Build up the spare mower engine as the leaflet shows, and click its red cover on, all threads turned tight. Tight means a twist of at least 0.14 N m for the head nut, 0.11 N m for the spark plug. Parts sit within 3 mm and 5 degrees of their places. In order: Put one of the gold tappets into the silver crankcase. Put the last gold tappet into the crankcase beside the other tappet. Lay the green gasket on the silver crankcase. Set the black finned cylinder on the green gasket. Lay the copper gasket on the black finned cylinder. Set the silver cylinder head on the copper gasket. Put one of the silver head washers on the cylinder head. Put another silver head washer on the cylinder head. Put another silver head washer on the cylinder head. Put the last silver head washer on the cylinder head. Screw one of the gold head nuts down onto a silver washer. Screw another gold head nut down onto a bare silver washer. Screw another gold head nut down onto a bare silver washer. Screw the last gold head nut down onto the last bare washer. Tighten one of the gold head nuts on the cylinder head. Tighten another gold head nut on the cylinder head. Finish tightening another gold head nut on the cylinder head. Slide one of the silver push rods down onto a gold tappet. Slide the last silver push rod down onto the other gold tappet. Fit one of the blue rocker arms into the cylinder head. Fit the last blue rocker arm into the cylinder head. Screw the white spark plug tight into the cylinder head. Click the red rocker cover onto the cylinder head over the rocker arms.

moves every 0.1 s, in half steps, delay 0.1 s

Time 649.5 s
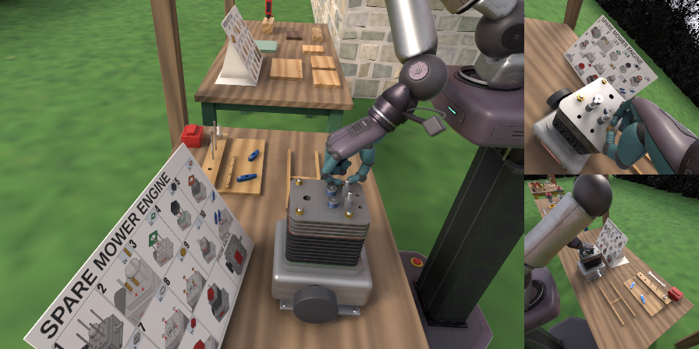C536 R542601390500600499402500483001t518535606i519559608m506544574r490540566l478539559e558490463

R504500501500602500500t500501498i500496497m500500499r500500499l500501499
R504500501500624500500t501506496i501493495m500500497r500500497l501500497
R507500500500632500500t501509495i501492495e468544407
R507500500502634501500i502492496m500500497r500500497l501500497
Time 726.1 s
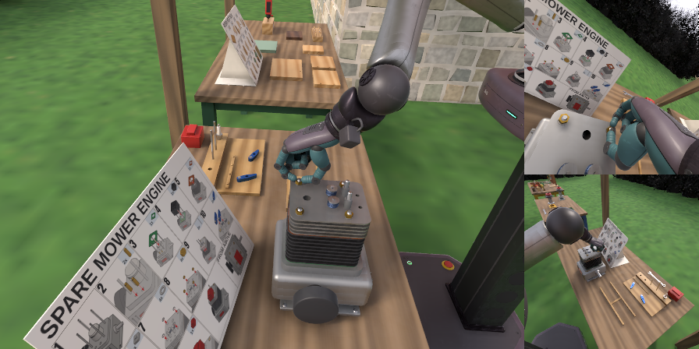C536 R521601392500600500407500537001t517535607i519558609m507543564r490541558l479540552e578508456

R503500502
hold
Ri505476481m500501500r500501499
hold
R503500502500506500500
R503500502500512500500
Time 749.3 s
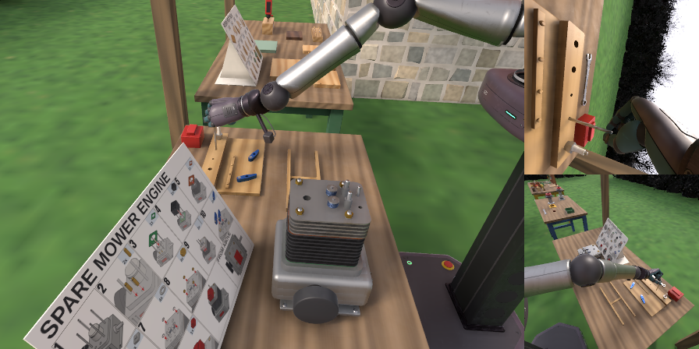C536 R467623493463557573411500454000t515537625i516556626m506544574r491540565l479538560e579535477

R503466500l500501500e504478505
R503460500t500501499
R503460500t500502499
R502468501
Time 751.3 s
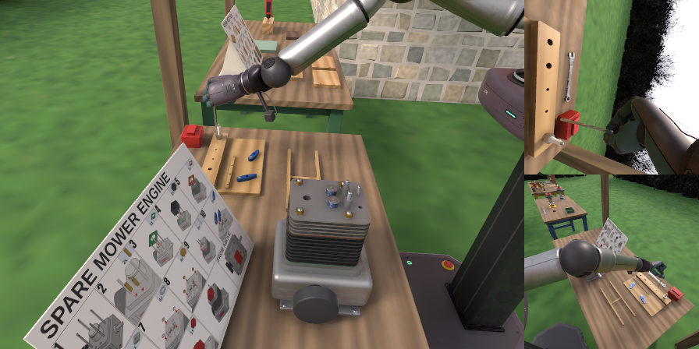C536 R467604493462557573411500454000t515538624i516555625m506544571r490540563l479539557e581521477

R524358480500496500500
R533360470500494500500t500503499i500498499e545386481
R542364461500494500500t500502499e554388479
R552372451498492499500i500499499m500500501r500500501
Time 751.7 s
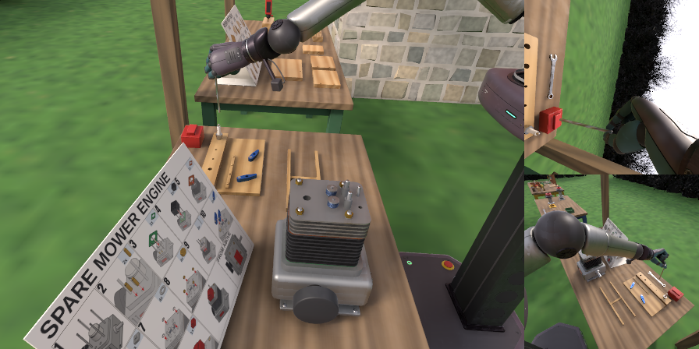C536 R470582489460557572412500452000t515538624i516555625m506544569r490541561l479539556e587503475

R563382439498490499500t500504499i500497499
R576400426498486499500
R586418416500484500500m500500499r500500499
R596440409500484500500e576424490
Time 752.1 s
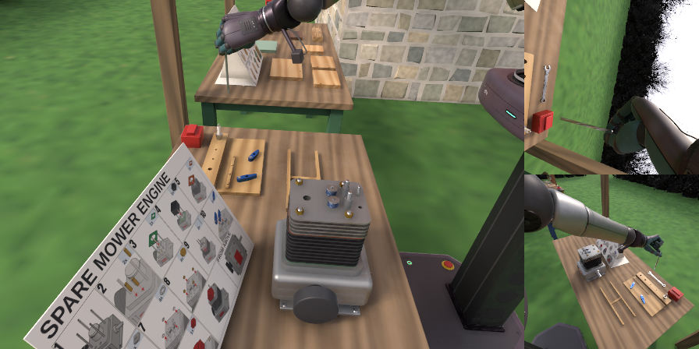C536 R480564479456557569416500447000t515538624i516556625m506544570r490541562l479539556e597485471

R601458402500482500500i501496499l500501499
R603478399500482500500
R604488394500482500500
R602496393498480499500e552462492
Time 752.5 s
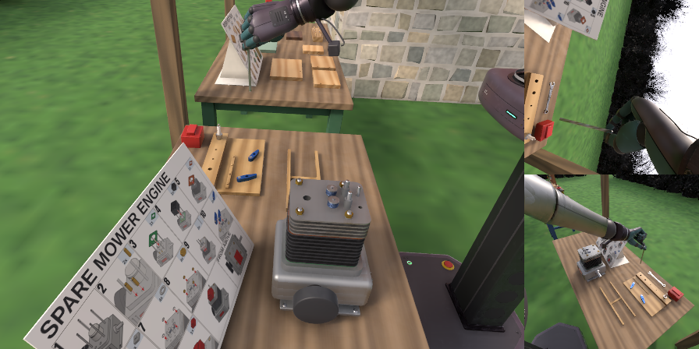C536 R495557463449557565421500438000t515538624i517555625m506544569r490541561l478540555e609473470

R601498390498480499500
R599500391498480499500
R595500389499480502500
R592500386499478502500
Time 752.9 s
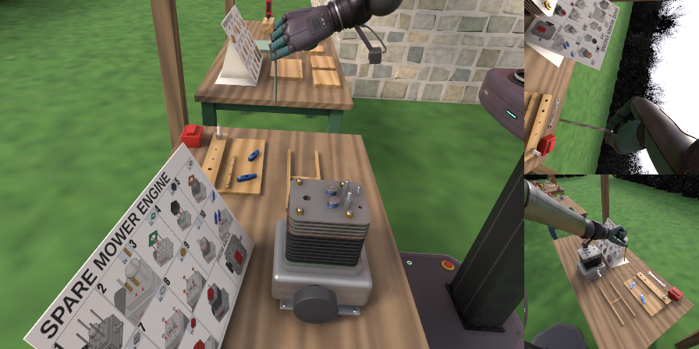C536 R511557445443558558428499430000t515538624i517555625m506544569r490541561l478540555e618467468

R590500382498478499500e527480475
R585498379498478499500
R581498378498478499500
R575498376500476500500
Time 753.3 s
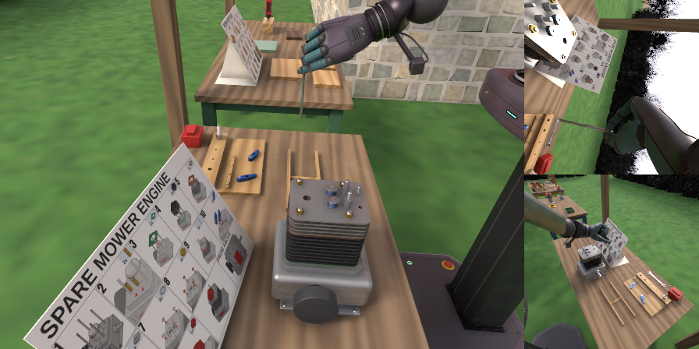C536 R524557426436558550437499422000t515538624i517555625m506544569r490541561l478540555e623464464

R571500374500476500500e499494467
R566500371500474500500e489498470
R562500370498474499500e480504469
R560502369498474499500e473506466
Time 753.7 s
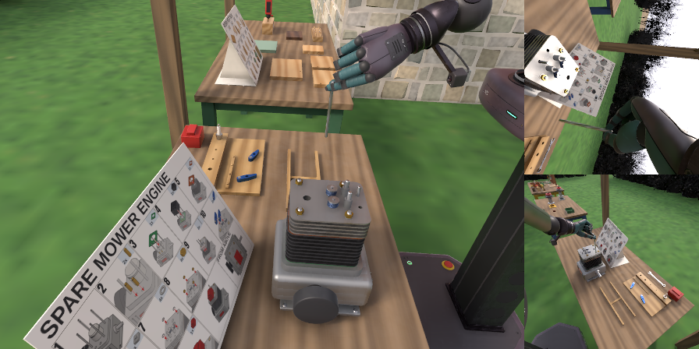C536 R535557405430558541449499414000t515538624i517555625m506544569r490541561l478540555e623462458

R558508369498474499500e462514464
R556518371500474500500t502504499e447524460
R551534382497478500500
R539556413497484500500
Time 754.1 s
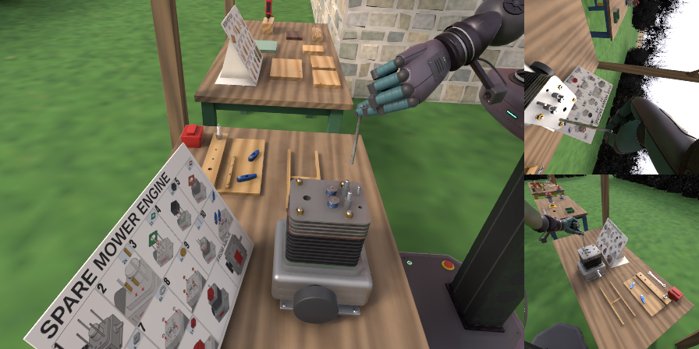C536 R544559383425558531461499408000t516538624i517555625m506544569r490541561l478540555e618464453

R526570450498490499500
R512564479500494500500
R506548495
R506526499
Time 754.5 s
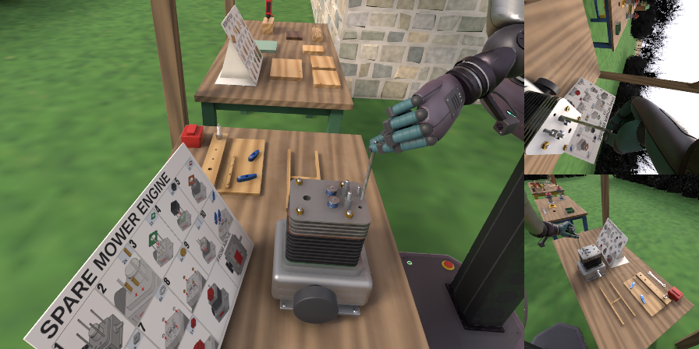C536 R547569374423559526467498406000t516538624i517555625m506544569r490541561l478540555e605471448

hold
hold
hold
hold
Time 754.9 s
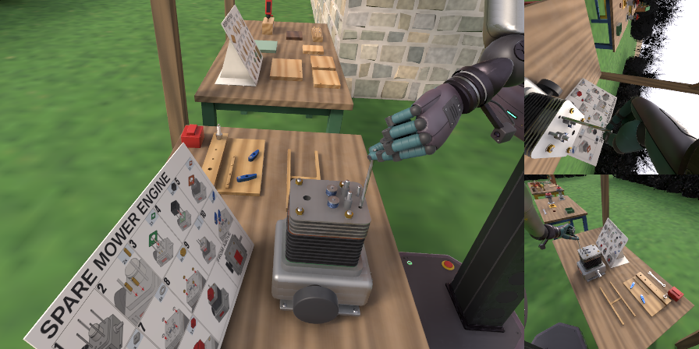C536 R548571374423558526467498406000t516538624i517555625m506544569r490541561l478540555e602474447

Rt499504499
hold
R501498506
Rt500503499i500497499
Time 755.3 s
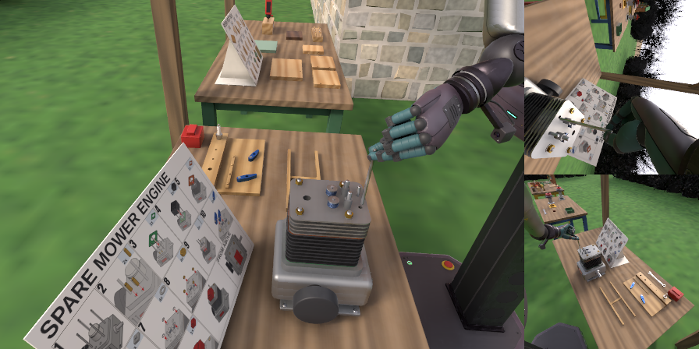C536 R548571374423558526467498406000t515538624i517555625m506544569r490541561l478540555e602474447

Rt501502499i500498499
Rm500500501r500500501l501500501
R502498501
Rt500504499i500497499
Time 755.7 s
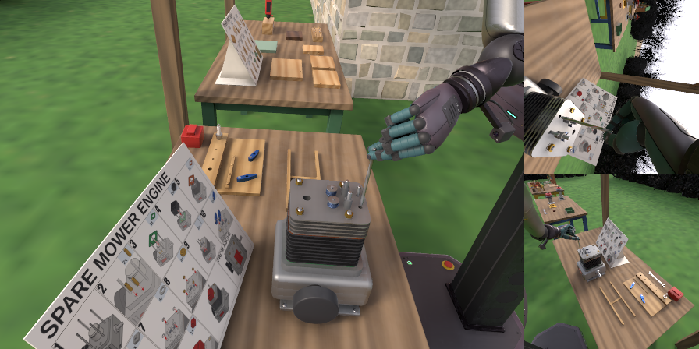C536 R547571374423558526467498406000t516538624i516556625m506544569r490541561l478540555e602474447

hold
Rm500500499r500500499
Rl500500499
hold
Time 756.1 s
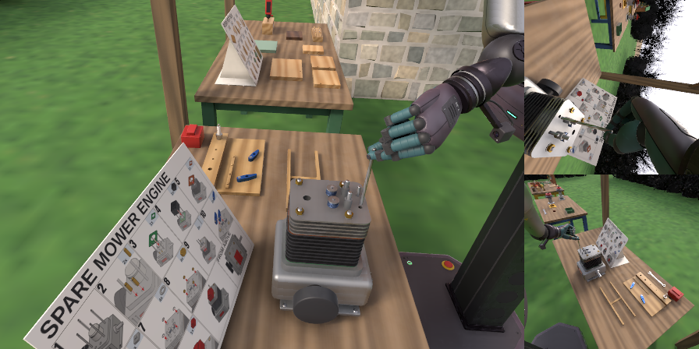C536 R547571374423558526467498406000t515538624i516556625m507544569r490541561l479540556e602474447

hold
R503500502499500502500e491508506
R503504502
R503508502
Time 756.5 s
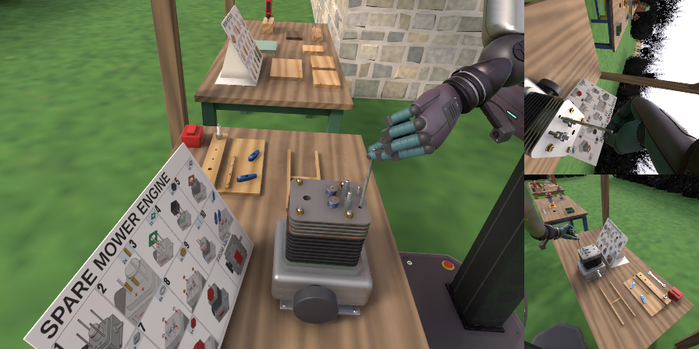C536 R547571374423558526467498406000t515538624i516556625m507544569r490541561l478540555e602474447

R503508502499500502500
R503508502
R503508502
hold
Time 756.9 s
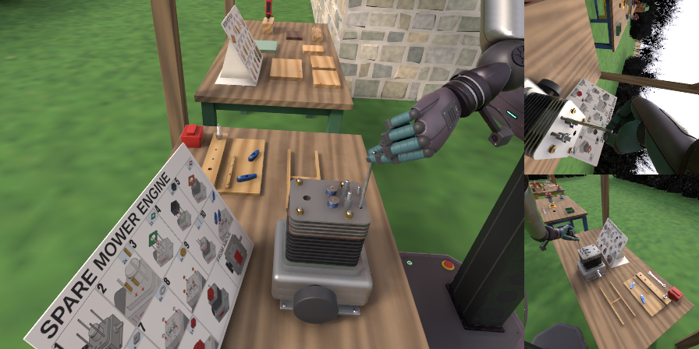C536 R548573374422558525467497406000t515538624i516556625m507544569r490541561l478540555e600476447

hold
hold
Rt499497501i499502501m500500506r500499505l500499505
Rm500500505
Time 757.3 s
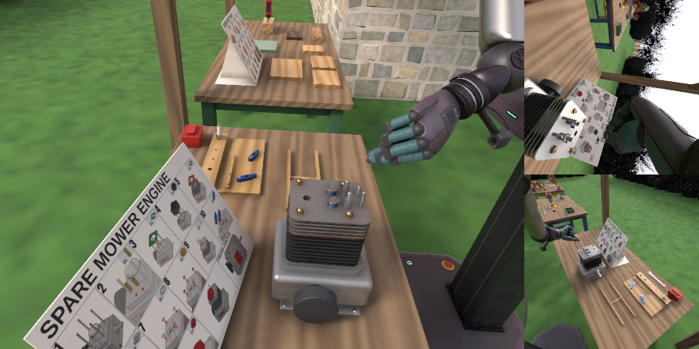C536 R548574374422558525467497406000t516541624i516554625m507544569r490541561l479540555e599476447

Ri500502501m500499504
Rt500499500m500500501
hold
hold
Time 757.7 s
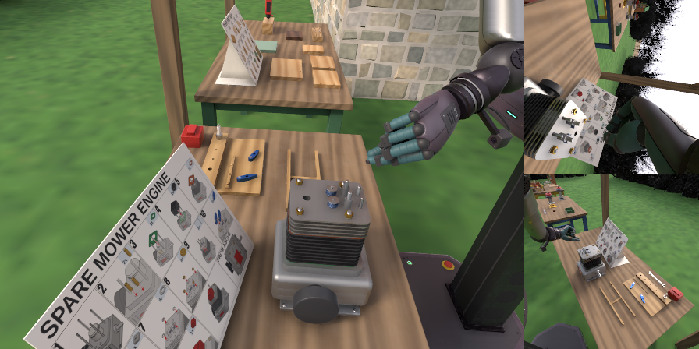C536 R548574374422558525467497406000t515538624i516556626m507543574r490540566l478539560e599476447

hold
Rt500499500i500502500m500500501
Rt500490502i500513502m499502507
Rt500477503i501523503m498511532
Rt500463501i505537500m499540547
Rt500462498i505531499m500552542
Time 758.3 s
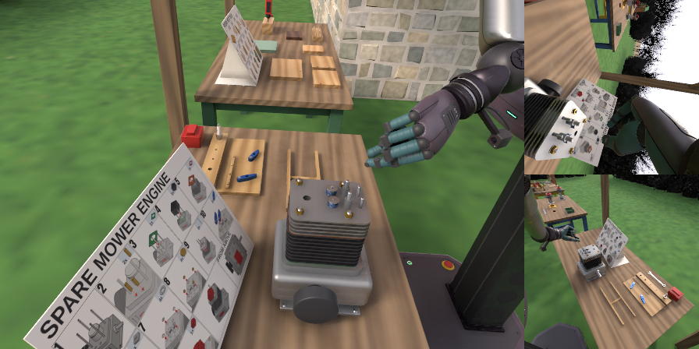C536 R548574374422558525467497406013t515529626i516568628m506545585r490540566l478539560e599476447

Ri505518498m502547519
Rt500485497i504510498m501522504
Rt500493498i502508498m501514499
hold
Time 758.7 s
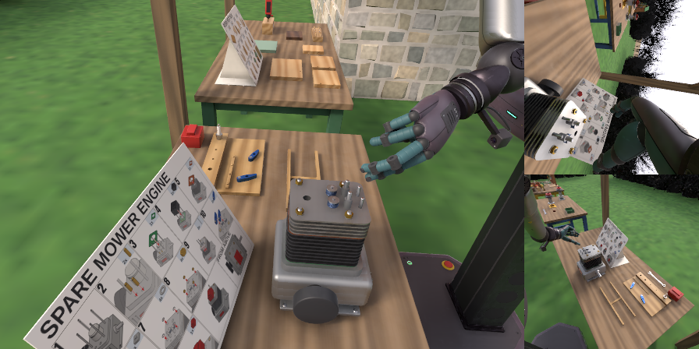C536 R548574374422558525467497406092t515491624i522598626m506598626r490540566l478539560e599476447

Ri500504499
R498502510498504499500t500511501i500488501m500488500
R488510531497512493500t500516501i500488501m500488500
R475520553494524488500t500515501i500488500m500488500
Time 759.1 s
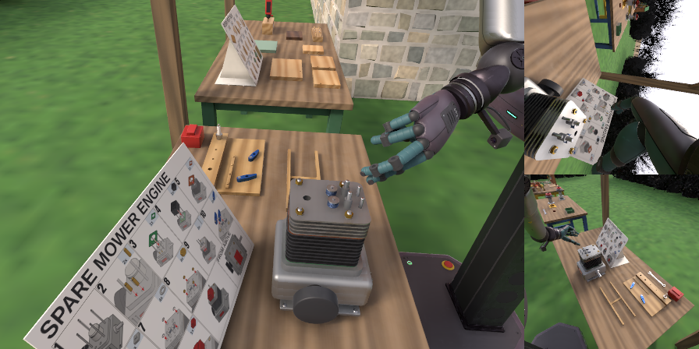C536 R548574374423558526467497406096t515490624i523602625m506603625r490540566l478539560e599476447

R463532577493532483500t500512500i500491499m500488500
R457542589489538480500t500513500i500489500m500488500e486518534
R453550599488542479500t500513500i500488500m500488500e481524541
R452554603488544479500t500511500i500488500m500488500e479530544
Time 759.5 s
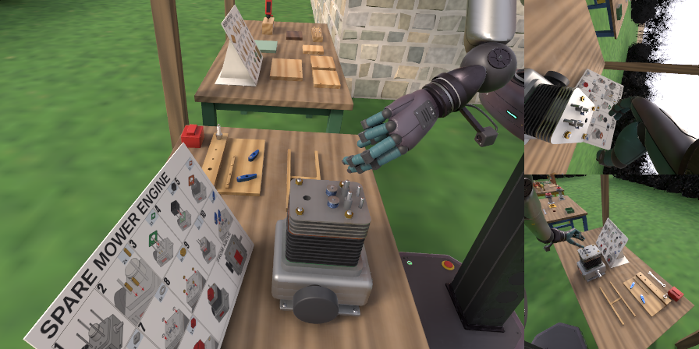C536 R543579385432565534453497412062t515509624i523586625m506586625r490540566l478539560e599477451

R451554605485544480500t500509500i500488500m500488500
R451554605484544481500t500509500i500488500m500488500
R451554605483544483500t500508500i500495500m500495500
R451556605483544483500t500503500i500496500m500496500e481536548
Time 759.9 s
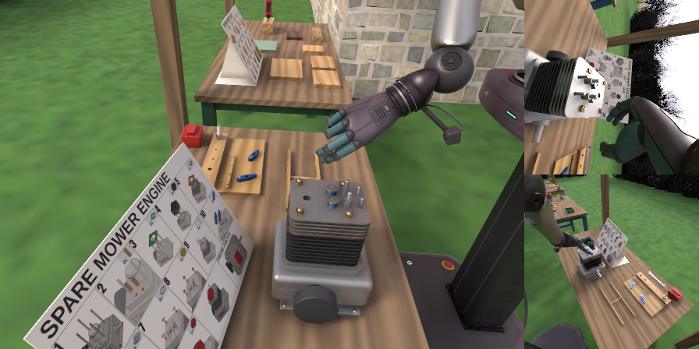C536 R535588401450575543433497426034t515522625i523571626m506571625r490540566l478539560e596482458

R450556606482544485500m500499500e482540551
R450556606480544486500t500503499i500496499m500496499r500500499l501500499e482542553
R451556608480544486500t500502500i500499500m500499500r500501500l501500500e483544552
R451556608479544488500t500501500r500500501
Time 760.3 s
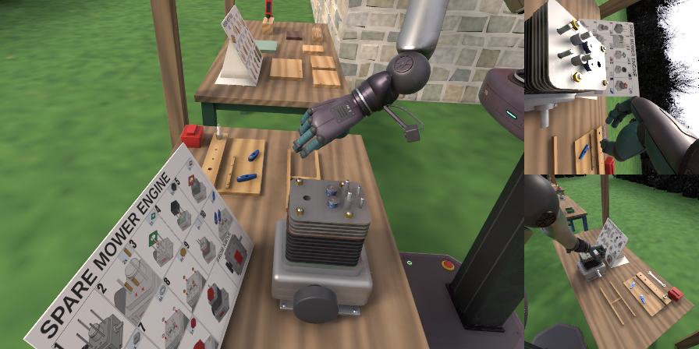C536 R527597418468583545416498445026t515526624i523567625m506567625r490540566l479539560e593488466

R451558608476544488500r500500501
R451558608477546491500
R451558608476546493500e490556552
R453558609476544496500e492558553
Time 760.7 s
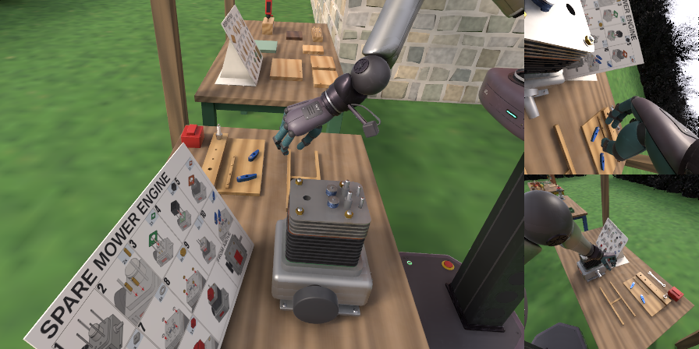C536 R520607435485590540405499468025t515527624i523567626m506567625r490540566l479539560e590495474

R452558610475544497500e494562554
R452558610475544497500e494562550
R453558609474544499500e494566547
R453560609476544500500e496568544
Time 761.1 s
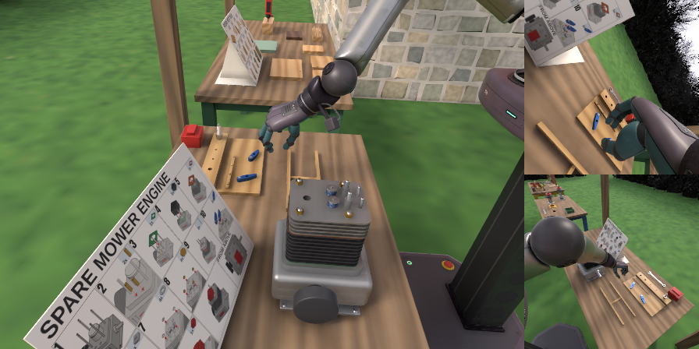C536 R512617452497595530400499492025t515527624i523567626m506567625r490540566l479539560e589504482

R453560611474544502500e497572542
R455560610475544504500e497576539
R455560610477546506500e499578536
R457560607477544506500
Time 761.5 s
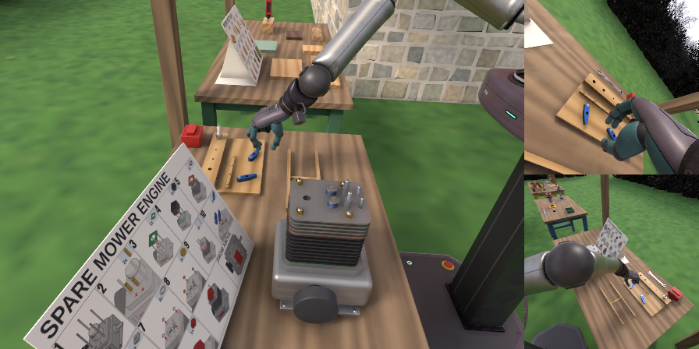C536 R505627469502599516401500517025t515527624i523567626m506567625r490540566l479539560e589515489

R459560603478542507500
R465558588481536509500
R475552563488526506500
R487542535492516504500
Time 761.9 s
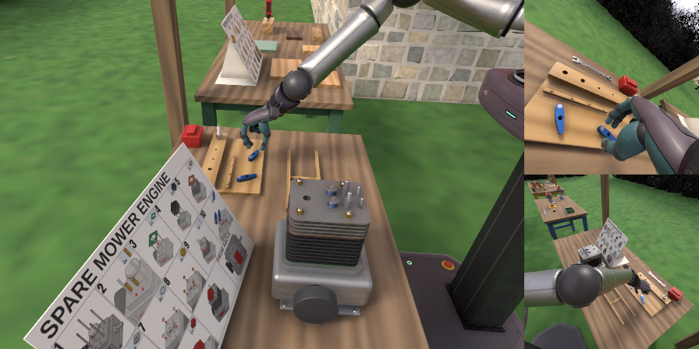C536 R498637485502600503408500540025t515527624i523567626m506567625r490540566l479539560e589528493

R494524515
hold
hold
hold
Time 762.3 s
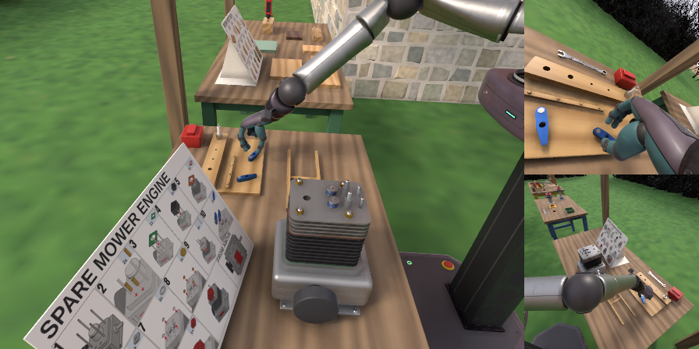C536 R496642489500600499411500546025t515527624i523567626m506567625r490540566l479539560e588534494

hold
hold
hold
R502498497
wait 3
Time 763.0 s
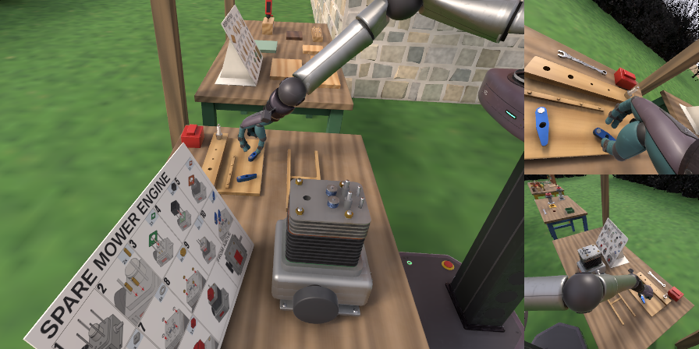C536 R496643489500600500411500546025t515527624i523567626m506567625r490540566l479539560e588534494

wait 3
R503516500502498501500
R503530500
R503538500
R502530501
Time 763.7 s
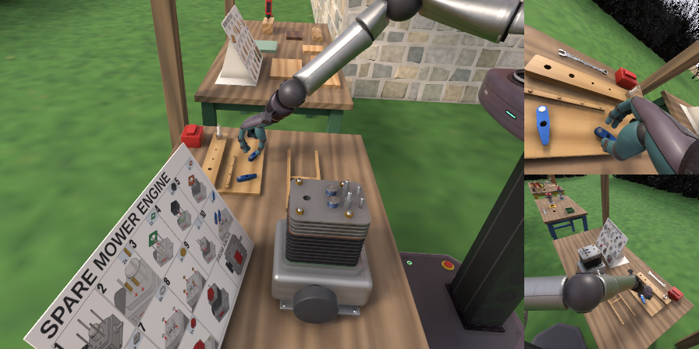C536 R496644489500600500411500546025t515527624i523567626m506567625r490540566l479539560e588535493

hold
hold
hold
hold
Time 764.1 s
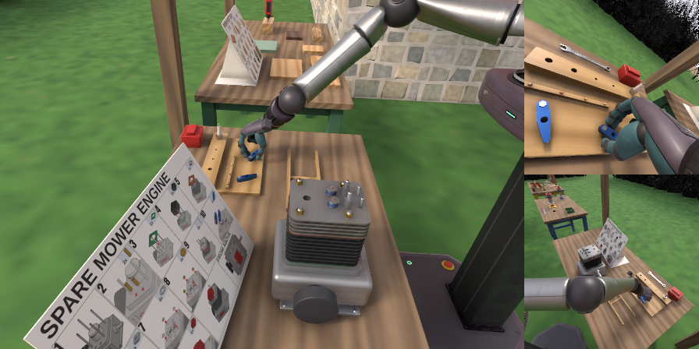C536 R496648489500600500411500545025t515527624i523567626m506567625r490540566l479539560e587538493

Rt500505500i500495500m500495500
hold
Rt500506500i500494500m500495500
Rt500505500i500494500m500495500
Rt500505500i500494500m500495500
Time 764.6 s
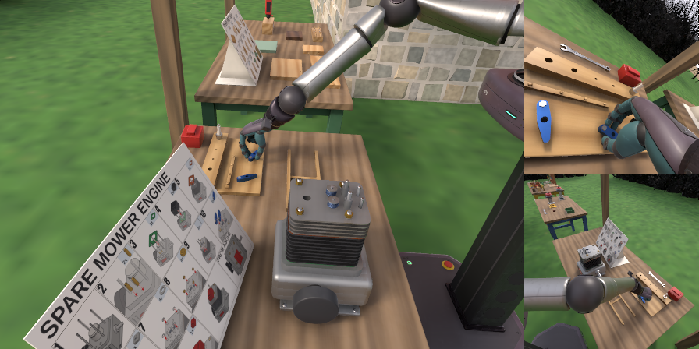C536 R496648489500600500411500545016t515530625i523562626m506562625r490540566l479539560e587538493

Rt500501500i500494500m500494500
Rt500505499i500498499m500498499
Rt501510497i499497498m500497498r500500498l500500498
Rt501515495i499496497m500497497r500500497
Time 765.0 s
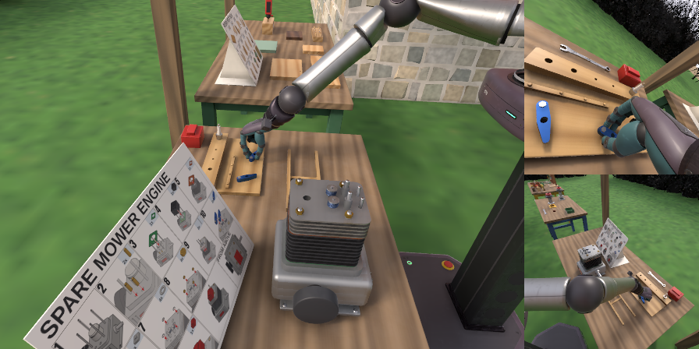C536 R496648489500600500411500545012t515530625i524557626m506558626r490540566l479539560e587538493

Rm499496497l500500497
R501496498i499493498m499494497r500500497
R501486498r500500497l501500497
R501472498t501512497m500493498r500500497
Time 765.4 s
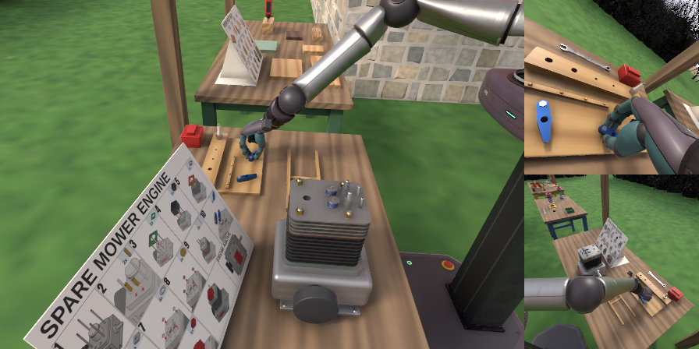C536 R496649489500600500411500545011t515533624i524559625m506560625r490540563l479539557e587538492

R502456501
R502456501r500500497l500500498
R503468500
hold
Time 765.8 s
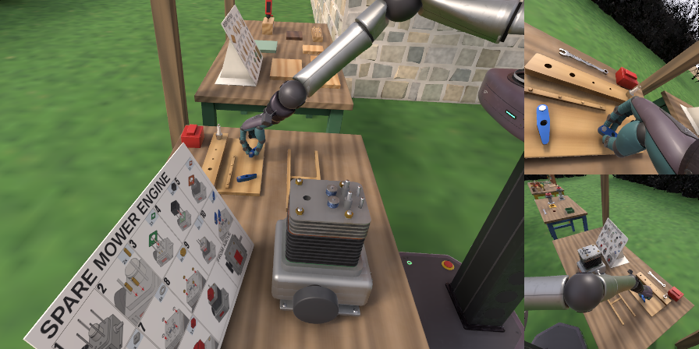C536 R496643489500600500411500545011t515532625i524558626m507559626r490540560l479539554e588534493

Rt502513496r500501498l500501498
hold
hold
Rr499501499l500501499
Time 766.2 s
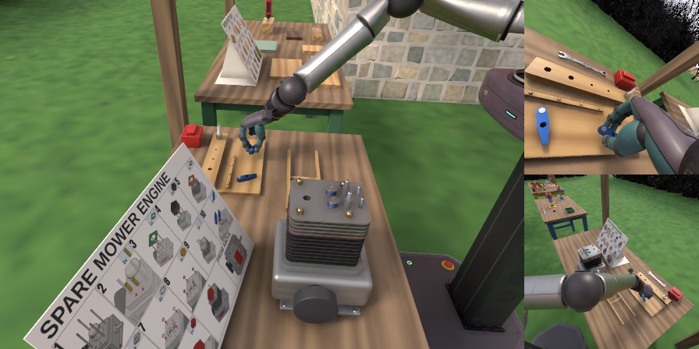C536 R496642489500600500411500545011t515533625i524558626m507559626r491540557l479540552e588532493

Re488484479
Re477470459
R501498498r500502499l500501500e469466447
Re471464440
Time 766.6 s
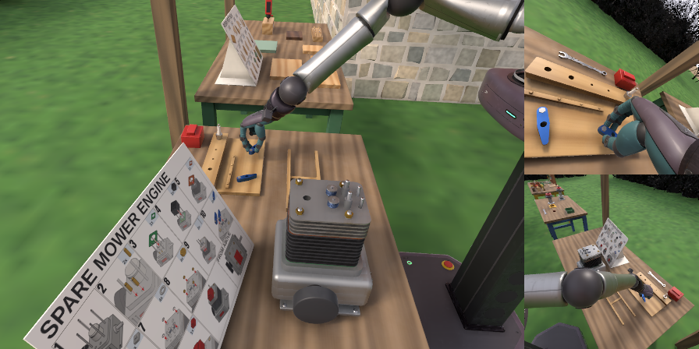C536 R496642489500600500411500545011t515533625i524558626m507559626r490541556l478541551e587530491

Re468468434
Re471472433
R502496501e476482447
hold
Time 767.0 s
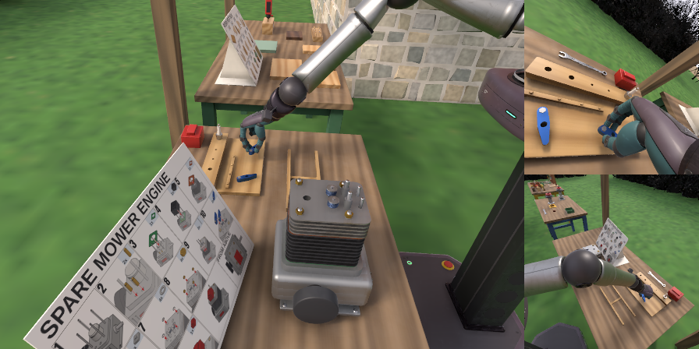C536 R496642489500600500411500545011t515533625i524558626m507559626r490543556l478542551e582525481

hold
hold
hold
hold
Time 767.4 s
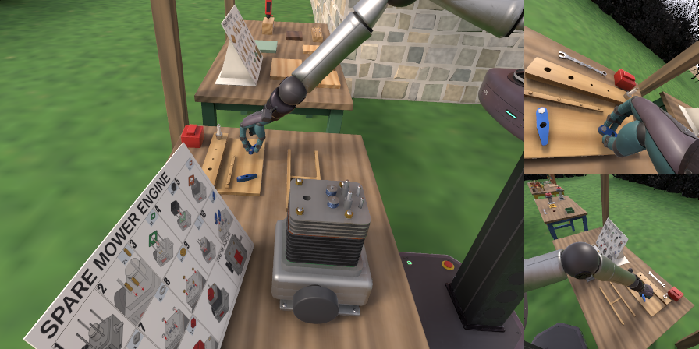C536 R496642489500600500411500545011t515533625i524558626m507559626r490543556l478542551e580523477

R515478482500490500500
R532458461500480500500
R552442436500466500500
R569438416500458500500
R579440404500452500500
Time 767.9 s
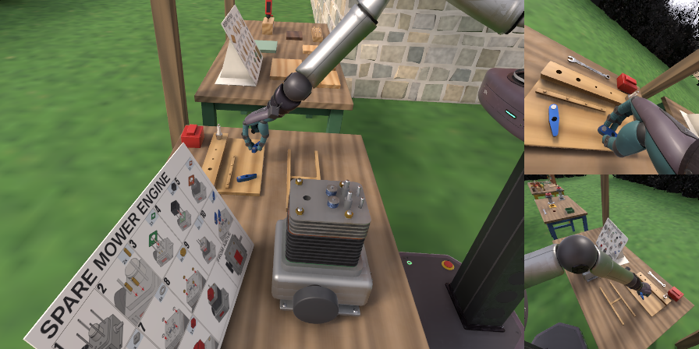C536 R499637484499600501407499537011t515533625i524558626m507559626r490543556l478542551e582516476

R583442399500448500500
R581444398500446500500
R580446397500446500500
R579448399500446500500
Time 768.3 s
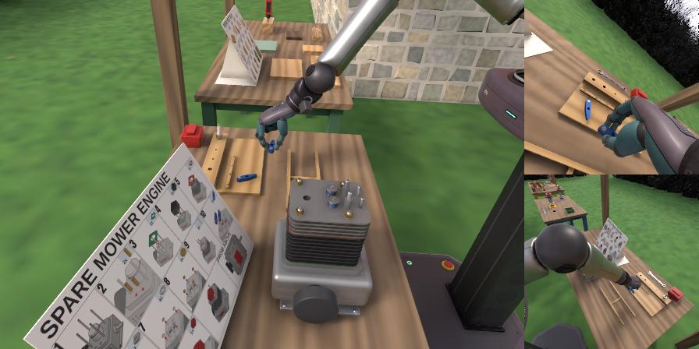C536 R511627469499600501401499511011t515533625i524558626m507559626r490543556l478542551e590505483

R577448398500446500500
R571448399500446500500
R567448398500448500500
R563450400500448500500
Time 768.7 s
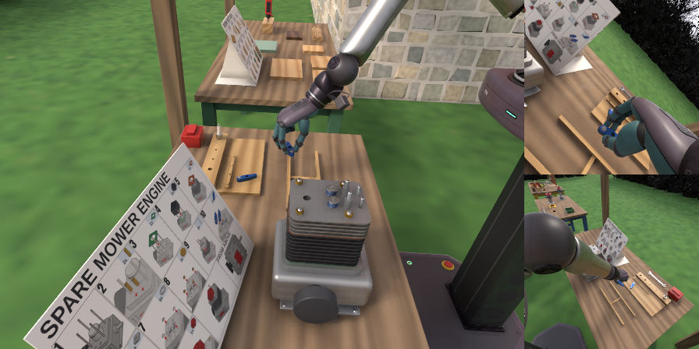C536 R523619452499600501402499481011t515533625i524558626m507559626r490543556l478542551e596497486

R557450401500448500500
R553450400500448500500
R547450401500448500500
R543450401498446499500
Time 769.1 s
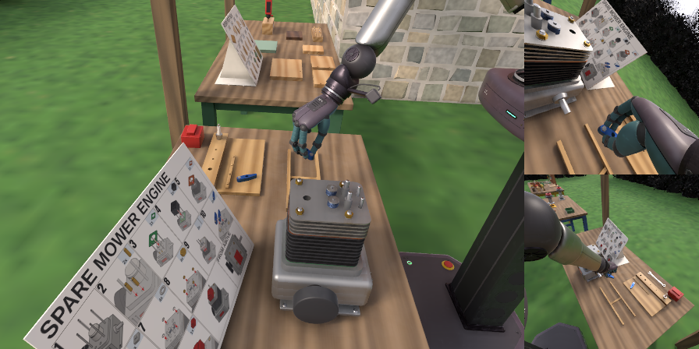C536 R532611436498600501411499454011t515533625i524558626m507559626r490543556l478542551e600490483

R537448402500446500500
R535448402500446500500e503462443
R529450403500448500500e502466438
R523450404498448499500e499470438
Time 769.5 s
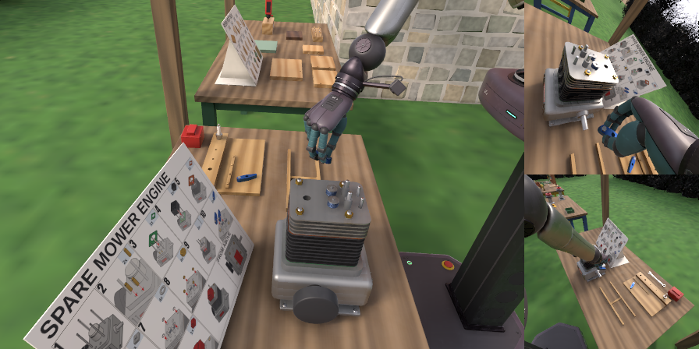C536 R538603420498600501429499430011t515533625i524558626m507559626r490543556l478542551e601483475

R519450403498448499500e498476437
R516448404500448500500e495480441
R516450404499448502500e494486442
R516450404499448502500e491492447
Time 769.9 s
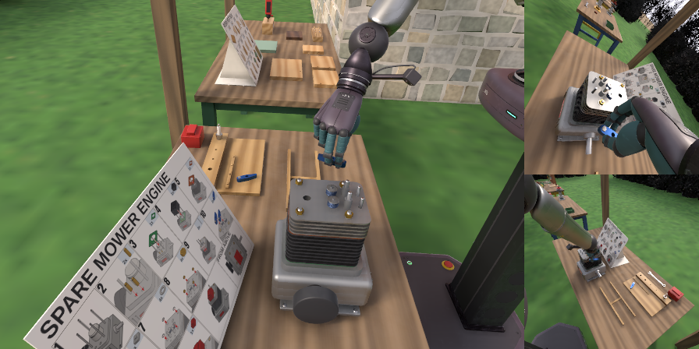C536 R541596405498600500452499412011t515533625i524558626m507559626r490543556l478542551e601479465

R515452405499448502500
R515458413500452500500
R512468423500458500500
R510488448498472499500
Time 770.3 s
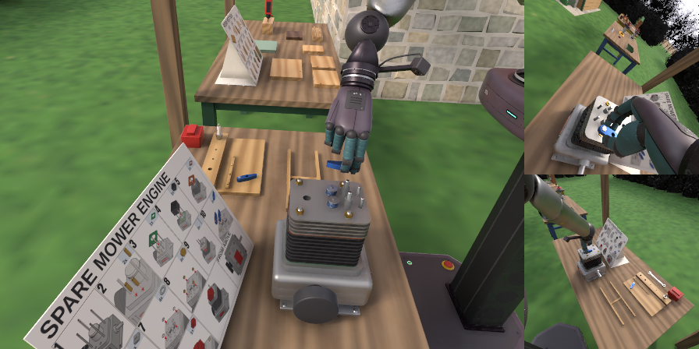C536 R543588389498600499479499402011t515533625i524558626m507559626r490543556l478542551e600477457

R507506473498484499500
R504512491
hold
hold
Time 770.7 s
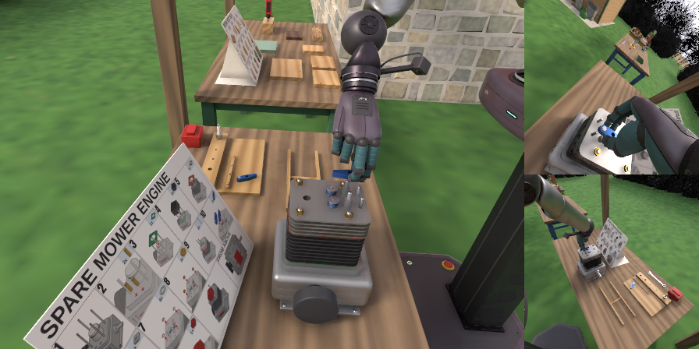C536 R545588382498600499491499400011t515533625i524558626m507559626r490543556l478542551e597479454

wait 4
R502498504
hold
R502498504
R502498504
hold
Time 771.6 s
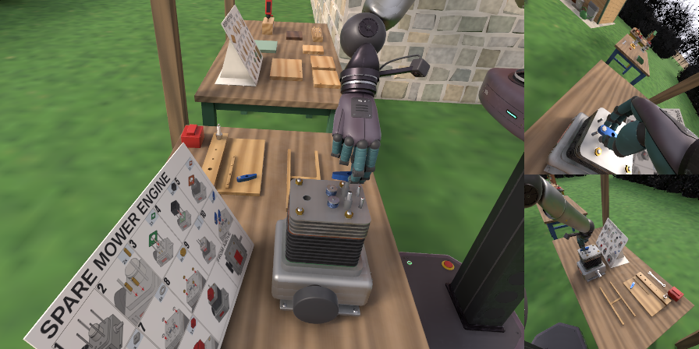C536 R544588382498600499491498400011t515533625i524558626m507559626r490543556l478542551e596480454

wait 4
R502500501500498503500
R500504503
R500508503
R500512503500498500500
